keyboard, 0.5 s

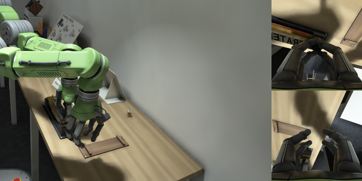R -82 478 593, 0 100 0, -62 0 -78, 30, tips 18 -23 147, 18 23 147, -18 23 146, -18 -23 147. L -179 528 764, -1 100 0, 76 1 -65, 0, tips 20 1 145, 18 -6 147, -18 -2 144, -18 4 146. Base. Camera 600, 8 43 90, 98 -18 0

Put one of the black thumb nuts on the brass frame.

L> r1 e59
